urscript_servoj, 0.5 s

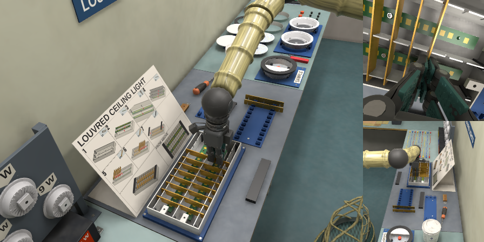R joints 100 16 65 99 96 66 -93, 693 94 54, 2 1 -100, -12 -99 -1, 1. Torso joints 606. Camera 515 742 812, 31 -69 -66, -94 -34 -8
servoj([1.7518, 0.2837, 1.1324, 1.7325, 1.6770, 1.1572, -1.6271])
rq_move(253)
set_torso([0.606])

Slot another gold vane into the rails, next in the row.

servoj([1.7326, 0.2782, 1.1226, 1.7188, 1.6740, 1.1490, -1.6353])
rq_move(255)
